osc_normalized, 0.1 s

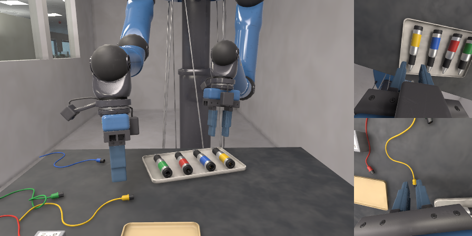R 729 -129 920, 16 6 -98, -91 -37 -17, 18. L 473 86 936, 17 -6 -98, 35 -93 12, 32. Camera 1214 42 1158, -97 -10 -24, -10 99 -1

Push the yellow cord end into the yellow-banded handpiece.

[0.000, 0.000, -0.023, 0.000, 0.000, 0.000, 0.62, 0.001, 0.000, -0.027, 0.000, 0.000, 0.000, 0.33]
